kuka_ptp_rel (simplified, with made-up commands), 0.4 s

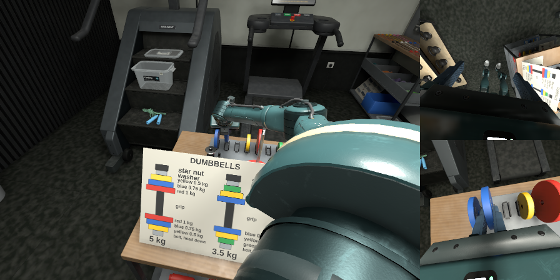R joints 50 62 -66 56 44 -52 -113, 514 -666 120, 29 -53 -80, -84 -54 6, 14. L joints 126 23 -115 62 123 -97 34, 547 179 496, 0 0 -100, 0 -100 0, 110. Torso joints 497. Base. Head -49 39. Camera 86 -65 656, 51 -59 -63, -75 -66 0

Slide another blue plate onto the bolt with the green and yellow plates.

R: PTP_REL {A1 6.40, A2 2.71, A3 -4.59, A4 13.45, A5 -15.60, A6 -14.08, A7 -7.46}
R: GRIP(0.1)
L: PTP_REL {A1 0.06, A2 0.03, A3 0.01, A4 0.12, A5 0.00, A6 0.01, A7 0.08}
